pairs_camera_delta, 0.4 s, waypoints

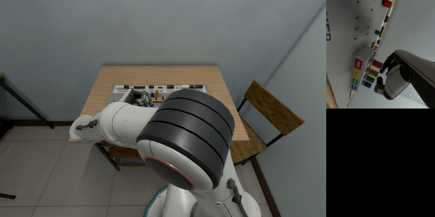R -38 -4 655, 95 5 30, -16 -77 62, 5, tips 25 48 154, 26 85 157, 9 62 99, -14 58 90, -31 56 81. Camera 1435, 0 -63 -77

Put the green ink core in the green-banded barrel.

position x=+8 y=-18 z=-21 rotation rx=+3.6 ry=+2.5 rz=+8.5 grip=-1 thumb thumb_x=+0 thumb_y=+1 thumb_z=+0 index index_x=+0 index_y=-1 index_z=+0 middle middle_x=+0 middle_y=+0 middle_z=+6 ring ring_x=+0 ring_y=-1 ring_z=+4 little little_x=+1 little_y=+0 little_z=+3
